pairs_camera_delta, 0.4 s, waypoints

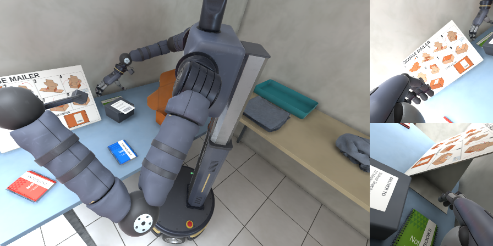R -443 -180 1071, -16 75 64, -75 34 -57, 96, tips 15 -34 108, 21 128 109, 4 128 110, -12 128 107, -29 121 89. L -387 21 484, -26 63 73, 62 69 -38, 66, tips 15 -7 125, 21 -87 126, 4 -87 125, -13 -88 122, -27 -90 109. Base. Camera 703, 15 -74 -65

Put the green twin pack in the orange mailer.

R: position x=-1 y=+2 z=+3 rotation rx=+0.4 ry=+0.1 rz=-0.1 thumb thumb_x=+0 thumb_y=+0 thumb_z=+0 index index_x=+0 index_y=+0 index_z=+0 middle middle_x=+0 middle_y=+0 middle_z=+0 ring ring_x=+0 ring_y=+0 ring_z=+0 little little_x=-1 little_y=+3 little_z=-4 | L: grip=-1 thumb thumb_x=+0 thumb_y=-1 thumb_z=+0 index index_x=+0 index_y=+0 index_z=+0 middle middle_x=+0 middle_y=+0 middle_z=+0 ring ring_x=+0 ring_y=+0 ring_z=+0 little little_x=+0 little_y=+0 little_z=+0 | base forward=+0 left=+0 turn_left=+0.0
